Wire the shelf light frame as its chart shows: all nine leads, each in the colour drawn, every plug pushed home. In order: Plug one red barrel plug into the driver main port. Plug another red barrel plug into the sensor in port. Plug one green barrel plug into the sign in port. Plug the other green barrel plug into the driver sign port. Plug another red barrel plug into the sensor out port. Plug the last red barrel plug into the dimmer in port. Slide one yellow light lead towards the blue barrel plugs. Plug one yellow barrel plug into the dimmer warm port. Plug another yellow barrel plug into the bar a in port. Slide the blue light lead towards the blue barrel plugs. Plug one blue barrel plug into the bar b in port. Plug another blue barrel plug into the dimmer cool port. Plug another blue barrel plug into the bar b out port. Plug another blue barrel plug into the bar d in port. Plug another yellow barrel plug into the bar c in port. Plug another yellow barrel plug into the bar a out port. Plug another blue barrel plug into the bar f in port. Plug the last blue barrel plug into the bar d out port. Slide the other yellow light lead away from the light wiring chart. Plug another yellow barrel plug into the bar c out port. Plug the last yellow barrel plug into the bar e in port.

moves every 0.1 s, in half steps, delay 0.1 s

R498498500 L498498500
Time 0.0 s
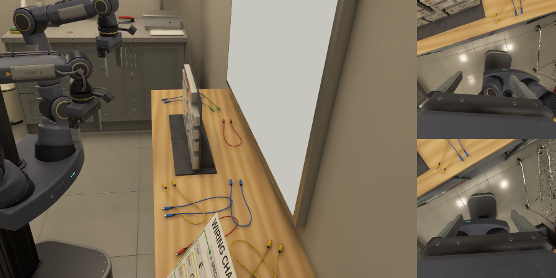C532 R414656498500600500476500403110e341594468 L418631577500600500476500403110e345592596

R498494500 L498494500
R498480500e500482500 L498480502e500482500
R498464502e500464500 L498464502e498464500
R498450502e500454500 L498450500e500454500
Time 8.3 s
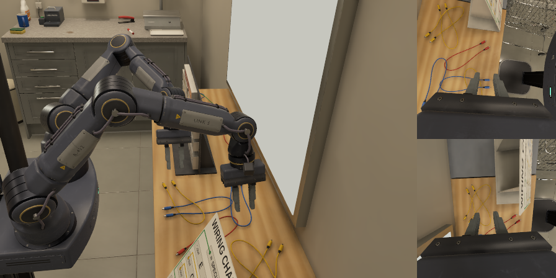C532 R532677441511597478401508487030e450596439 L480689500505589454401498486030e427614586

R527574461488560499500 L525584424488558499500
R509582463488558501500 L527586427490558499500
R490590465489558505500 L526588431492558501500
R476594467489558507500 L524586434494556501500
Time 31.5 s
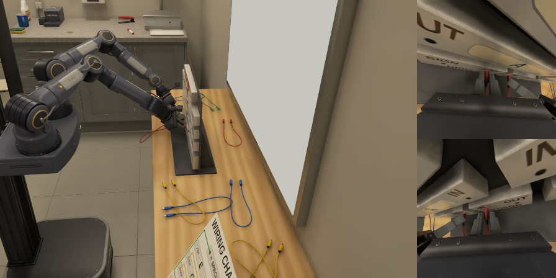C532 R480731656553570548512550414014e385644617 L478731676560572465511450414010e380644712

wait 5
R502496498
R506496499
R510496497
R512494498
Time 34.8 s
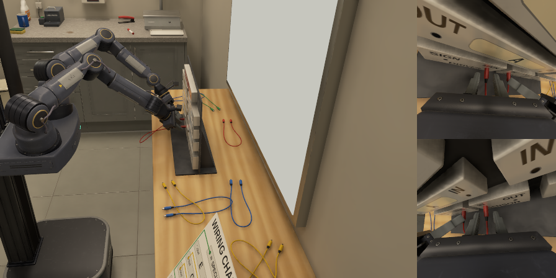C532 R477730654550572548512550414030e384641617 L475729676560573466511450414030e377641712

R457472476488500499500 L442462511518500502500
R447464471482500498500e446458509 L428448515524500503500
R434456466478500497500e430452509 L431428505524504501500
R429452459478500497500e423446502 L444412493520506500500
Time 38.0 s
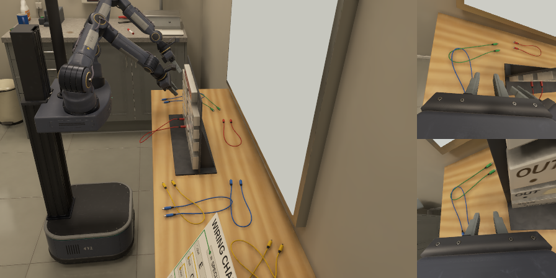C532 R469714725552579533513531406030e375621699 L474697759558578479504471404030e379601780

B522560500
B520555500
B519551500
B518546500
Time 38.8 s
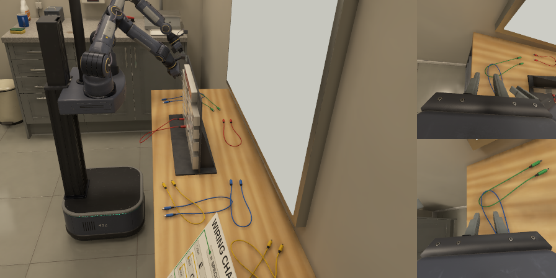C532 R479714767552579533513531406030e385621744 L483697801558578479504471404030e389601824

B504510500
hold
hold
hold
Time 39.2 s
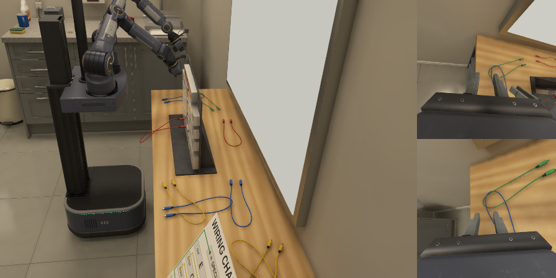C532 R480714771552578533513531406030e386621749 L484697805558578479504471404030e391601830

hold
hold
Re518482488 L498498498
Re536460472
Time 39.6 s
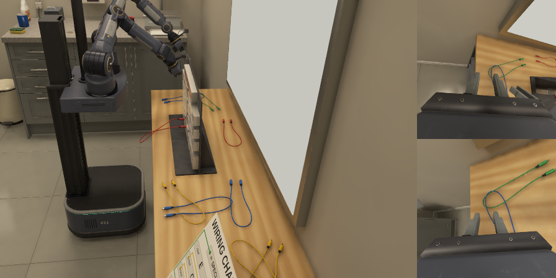C532 R480714771552579533513531406030e386621749 L484697805558578479504471404030e391601830

Re547452463
Re547456462
Re545462463
R503498494498506500500e538472468 L505490493502504498500
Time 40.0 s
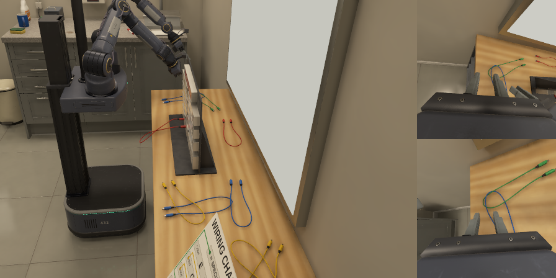C532 R480714771553578533513531406030e394612742 L484697805558578479504471404030e391601830

R509500489498518498500e531484478 L516478486504514497500
R520504486495532495500e546488473 L534462472509526493500
R530504482491546493500e562494469 L550444458513536490500
R538506472489556493500e563510478 L559430443518544486500
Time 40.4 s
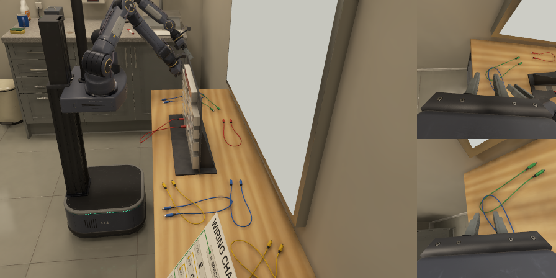C532 R483714769559578521497528404030e402608737 L490691801558577475490476403030e391602831

R542504471489560491500e551530496 L558428435518548486500
R540506471487564494500e545548510 L557426427516550486500
R542506469486564496500 L554426420516550486500
R545510463486562500500 L549430415514546486500
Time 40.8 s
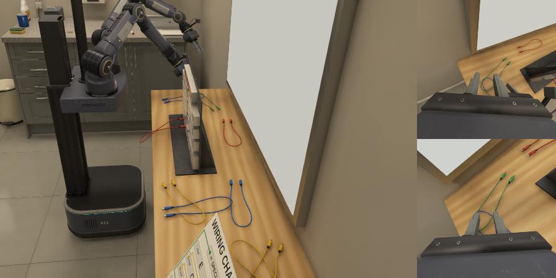C532 R493716764564575485456521413030e414613735 L503676787555576464455491411030e398607831

R548512456486562502500 L544432409514544486500
R552518442487560508500 L542434406514542486500
R562526423490556513500 L538434404514540486500
R564532407496544516500 L536438408512538485500
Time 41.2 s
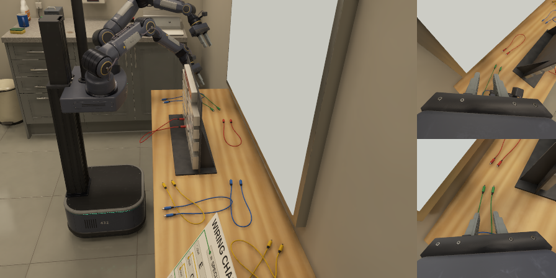C532 R504720753546575452421510440030e427630737 L513662768549575455428505431030e410611826

R556532402504526517500 L531442413510536485500
R545528413508512515500 L525452427508530487500
R530518439509502511500 L516468450505520491500
R514510467 L507480473503510494500
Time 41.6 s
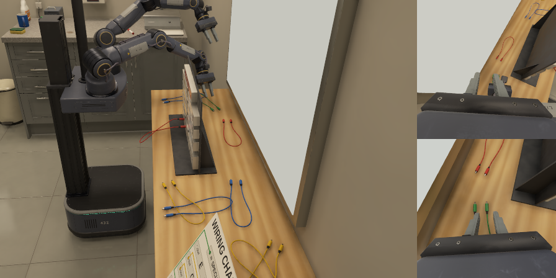C532 R516727735528580447411501455030e442643727 L520651752544574449415517450030e422613816

R504502486502498502500
R499500496
L498500500500500500500
L498498498
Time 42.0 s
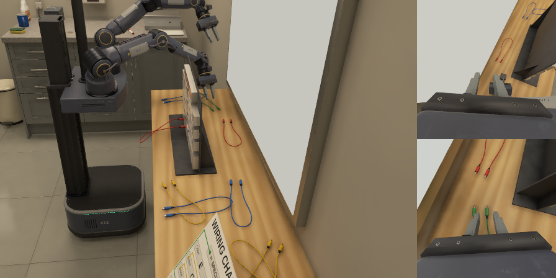C532 R517728732526582449411500454030e444642723 L520650750544574448414518453030e424614813

R498498498
hold
R499506496
R501522490500504500500
R506536485500506500500
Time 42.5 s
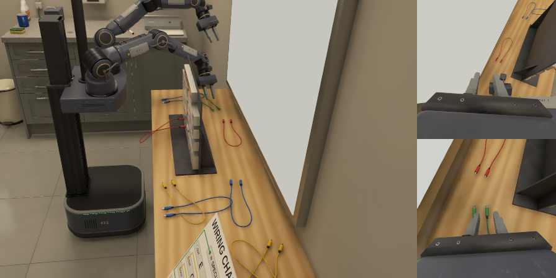C532 R517728732527581448411500454030e444643723 L520650750544574448414518453030e424614813

R508544483500506498500
R506542485500506498500
R501534488
R501526490
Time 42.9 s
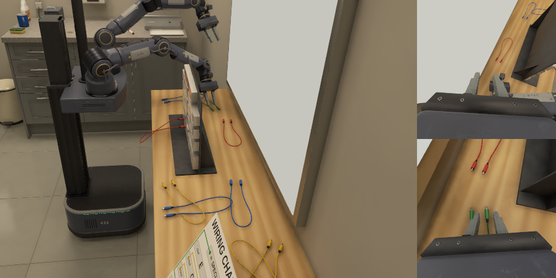C532 R519737729525581447409500458030e446651723 L520650750544574448414518453030e424614813

R501520492
R501514494500500500470
hold
R498500498
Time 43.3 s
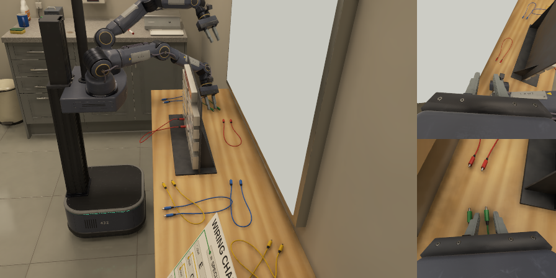C532 R519742728524581447409500458030e447656722 L520650750544574448414518453030e424614813

hold
hold
hold
hold
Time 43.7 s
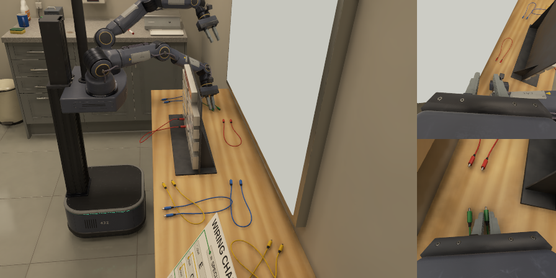C532 R520742728524581447409500458011e447656722 L520650750544574448414518453030e424614813

hold
R490490497502500500500 L501510492498502502500
R478472497504498500500 L508530485496506503500
R462460497506496499500 L515560476493510505500
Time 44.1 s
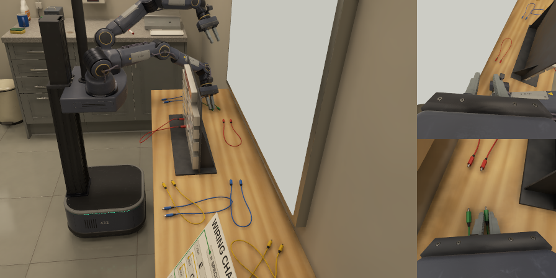C532 R518741728524582448409500458010e447655722 L521651749542573447413517454030e424614813

R446462495510500497500 L520592470491510505500e547574496
R428470495515506496500e475400493 L520612470491508507500
R404474494523510493500 L515622474491506507500
R388478492527514491500 L507622477493504505500
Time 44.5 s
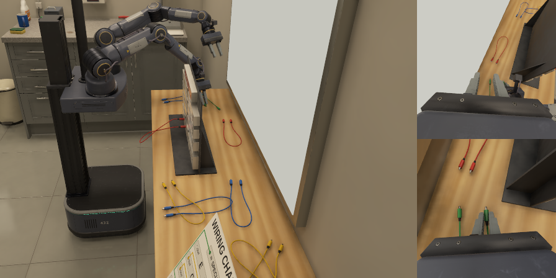C532 R506734727526585455409507459010e442634722 L526672743535572440409510459030e433628812

R378480491530516490500 L502626480495500505500
R394486493526514489500 L500626484497498506500
R422490494519510492500 L500630486497498506500
R454494494510506497500 L498628488497498506500
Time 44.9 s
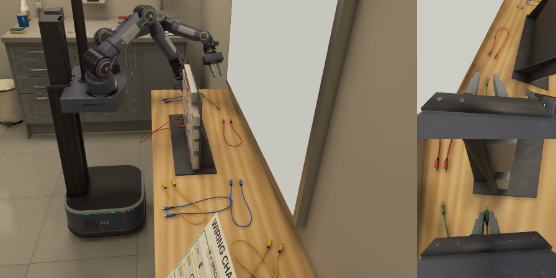C532 R483730726530591470407522471010e429612722 L526699740531571437409504460030e438643811

R478498495 L498624488
L497602492500496504500
R498500498500500500500 L497570494e508556487
L499540496e503534490
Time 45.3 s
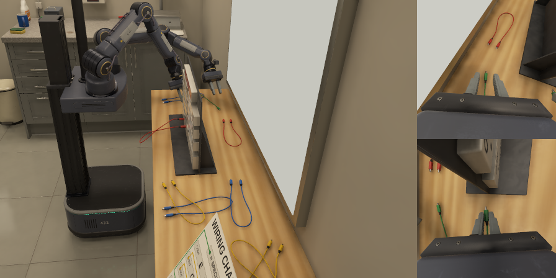C532 R480730725530591472406523474010e426609723 L526724737530571436409500458030e441658808

L496516498500500500500e503518494
L498500498e500502496
hold
hold
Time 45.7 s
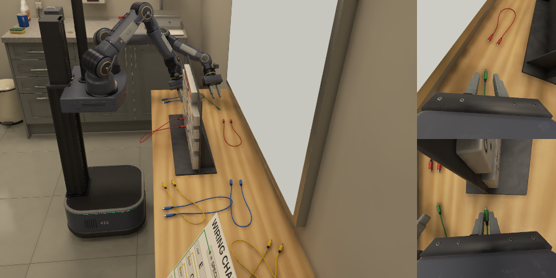C532 R480730725530591473406523474010e426609723 L526727737530571436409500458030e441663808

hold
hold
L501514492
L504530486
L504542480
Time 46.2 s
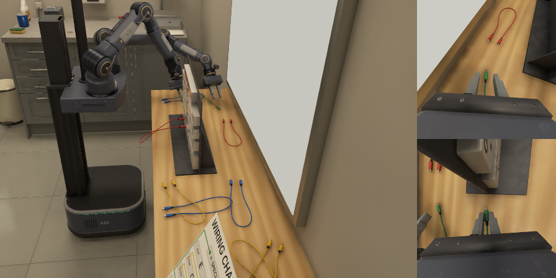C532 R479730725530591473406523474010e426609723 L527729736530571436409500458030e442663807

L506544481
L504538482
L503530488
L501522494
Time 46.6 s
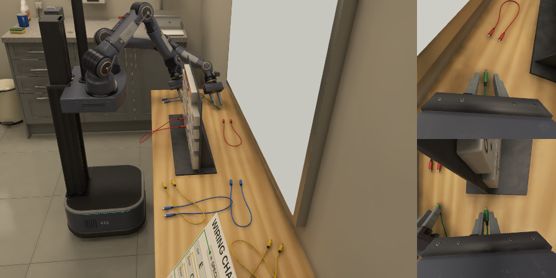C532 R480730725530591473406523474010e426609723 L528738733529571436409500458030e443670801

L501518494
hold
L499502496
hold
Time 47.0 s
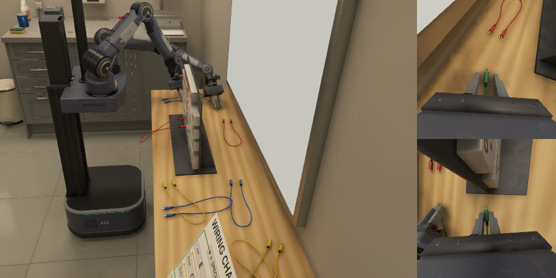C532 R480730725530591473406523474010e426609723 L529742732529571436409500458030e444673799

L496498500500500500470
hold
hold
hold
hold
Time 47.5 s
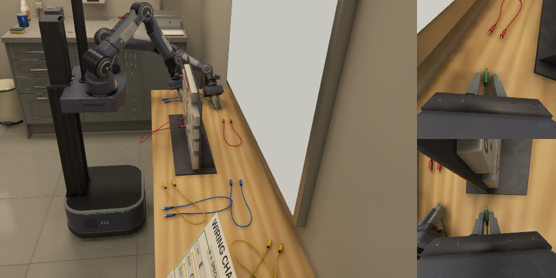C532 R480730725530591473406523474010e426609723 L529742732530571436409500458018e443673799

hold
hold
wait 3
R496478500 L498478498
R492454499 L498456498
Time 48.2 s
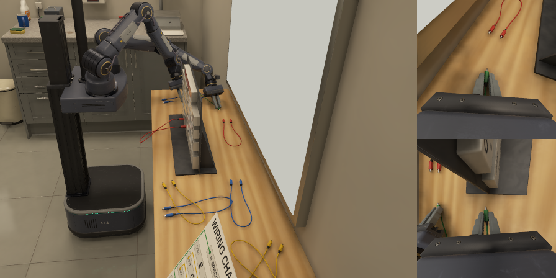C532 R479730725530591472406523474010e426609723 L529741732529571436409500458010e443673799

R490438499 L498438498
R488432497e483456462 L495432493500498500500
R491428495 L495422489500496500500
R493426495 L494412487500496500500
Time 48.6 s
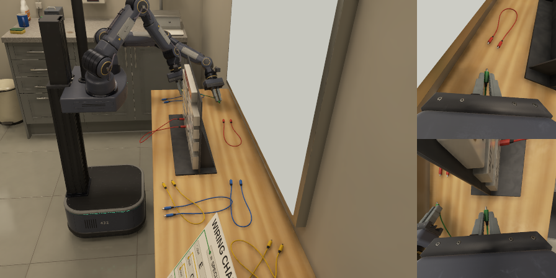C532 R478717725530591473406523473010e422601717 L528729731530571437410500457010e444665802

R493426491 L490398485500494500500e495430511
R498420486 L488386480500492500500e491420507
R505408474 L489382478500492500500e490420499
R510394469500498500500 L487382478500490500500e487416494
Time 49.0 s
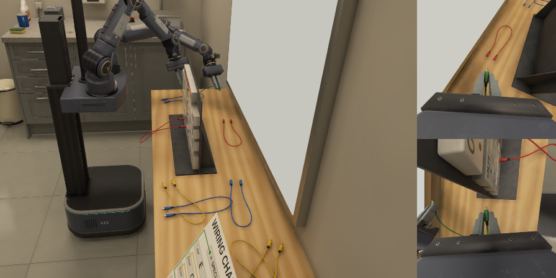C532 R477700723530591473406523473010e416591707 L527706728534571438412500452010e442649804

R502388484496494498500 L474390485500488502500e478414501
R491388507492486497500 L457402493500484500500e464406512
R471390525488470497500 L430442513500478500500e446400528
R453396524486456496500 L405492533502472500500e434396528
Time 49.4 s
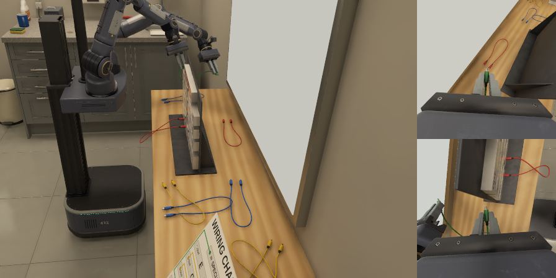C532 R477676722534590473409523465010e408582695 L520684725540571442418500443010e437629805

R443398501486448498500 L392522543502468502500
R447402473486446500500 L392526541502466502500
R461428457490456501500 L414518526500468502500
R473456454492468501500 L440506515500472502500
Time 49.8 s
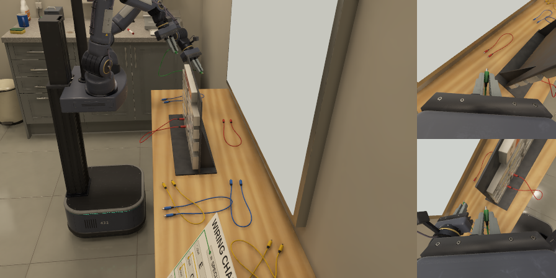C532 R466655720544587479429520432010e396576678 L499688734552572454434500425010e421605805

R481468455492474501500 L452502510500474502500
R481468457494474501500 L454500512502472500500
R484478448494476503500 L457492509502470500500
R490494432494478503500 L463482504500466498500
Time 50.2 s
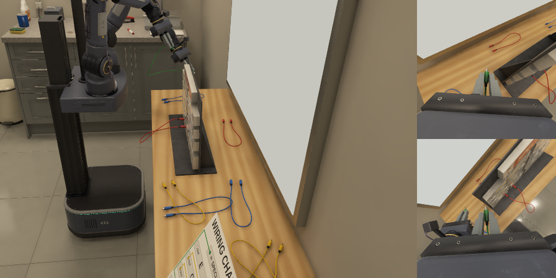C532 R463648711548587484444516418010e389575663 L489689736560572465450500414010e410588784

R497506429494482503500 L469482502500466498500
R499508441494488501500 L478484499502472498500
R501508458496492501500 L484486500502478500500
R500506480498496502500 L490492501500488500500
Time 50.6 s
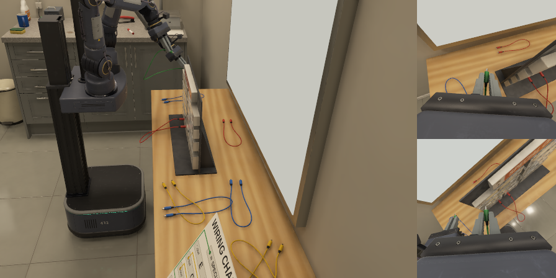C532 R462649698548587486454511412010e385577650 L483685736566571477468500405010e398582761

L496498501
hold
L498498500
hold
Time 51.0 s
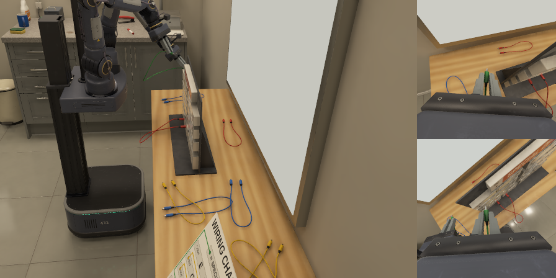C532 R463650696547587486455510411010e384578649 L482685736567571481473500404010e395581756

hold
hold
R496498501 L498498502
hold
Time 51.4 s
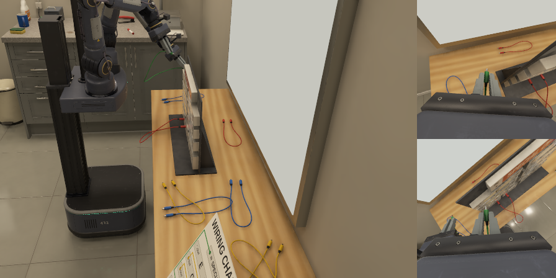C532 R463650696547587486455510411010e384578649 L482684736567571481473500404010e395581756

L496498501
R498498502
hold
hold
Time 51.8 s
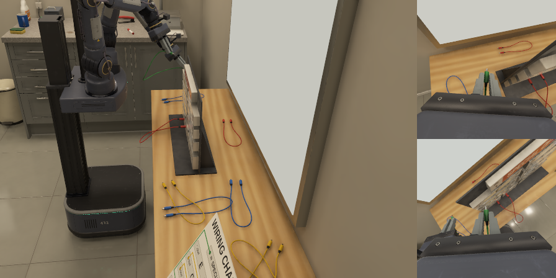C532 R463650696547587486455510411010e384578649 L482684736567571481473500404010e394581756

hold
hold
hold
B497497500
B489490500
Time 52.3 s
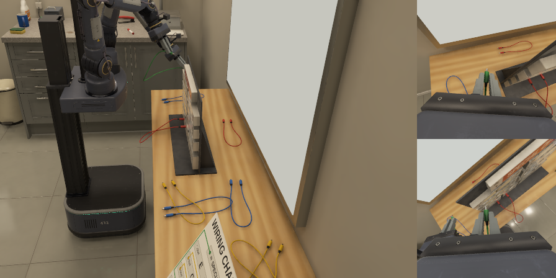C532 R463650696547587486455510411010e384578649 L482684736567571481473500404010e394581756

B479480500
B469471500
L495496493502498498500 B462464500
B457460500
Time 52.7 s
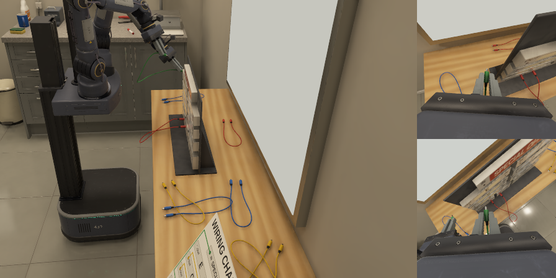C532 R455650688547587486455510411010e376578640 L475684728567571481473499404010e387581748

B456459500
B458460500
B462464500
B469472501
